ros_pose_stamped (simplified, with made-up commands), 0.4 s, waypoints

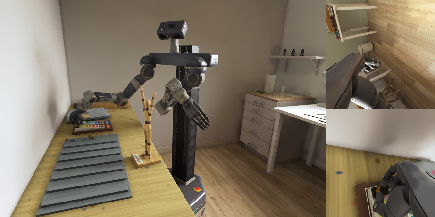R 557 -394 50, 0 1 -100, 42 -91 -1, 2, tips 17 35 106, 19 60 108, 6 44 65, -10 41 58, -21 40 53. L 199 342 186, -70 29 -65, -58 -76 29, 96, tips 15 12 123, 21 -106 124, 4 -106 125, -13 -107 122, -28 -104 102. Base. Camera 1057 883 533, -70 -66 -27, -69 72 1
right_pose: {position: {x: 0.5569, y: -0.3945, z: 0.0504}, orientation: {x: -0.976, y: -0.217, z: -0.002, w: 0.004}}
right_gripper: {position: 0.0024}
right_thumb: {thumb_x: 0.0173, thumb_y: 0.0346, thumb_z: 0.1059}
right_index: {index_x: 0.0190, index_y: 0.0600, index_z: 0.1076}
right_middle: {middle_x: 0.0063, middle_y: 0.0438, middle_z: 0.0653}
right_ring: {ring_x: -0.0097, ring_y: 0.0411, ring_z: 0.0583}
right_little: {little_x: -0.0212, little_y: 0.0399, little_z: 0.0530}
left_pose: {position: {x: 0.1990, y: 0.3416, z: 0.1857}, orientation: {x: 0.840, y: -0.346, z: -0.417, w: 0.000}}
left_gripper: {position: 0.0960}
left_thumb: {thumb_x: 0.0150, thumb_y: 0.0120, thumb_z: 0.1231}
left_index: {index_x: 0.0211, index_y: -0.1057, index_z: 0.1242}
left_middle: {middle_x: 0.0040, middle_y: -0.1062, middle_z: 0.1253}
left_ring: {ring_x: -0.0126, ring_y: -0.1069, ring_z: 0.1215}
left_little: {little_x: -0.0282, little_y: -0.1044, little_z: 0.1022}
base: {forward: 0.0000, left: 0.0000, turn_left: 0.000}

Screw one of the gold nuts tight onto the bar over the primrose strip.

right_pose: {position: {x: 0.5584, y: -0.3942, z: 0.0506}, orientation: {x: -0.989, y: -0.145, z: 0.003, w: 0.002}}
right_gripper: {position: 0.0047}
right_thumb: {thumb_x: 0.0170, thumb_y: 0.0325, thumb_z: 0.1059}
right_index: {index_x: 0.0180, index_y: 0.0623, index_z: 0.1078}
right_middle: {middle_x: 0.0063, middle_y: 0.0438, middle_z: 0.0663}
right_ring: {ring_x: -0.0097, ring_y: 0.0401, ring_z: 0.0583}
right_little: {little_x: -0.0211, little_y: 0.0399, little_z: 0.0536}
left_pose: {position: {x: 0.1992, y: 0.3416, z: 0.1855}, orientation: {x: 0.840, y: -0.348, z: -0.417, w: 0.000}}
base: {forward: 0.0006, left: 0.0009, turn_left: 0.001}
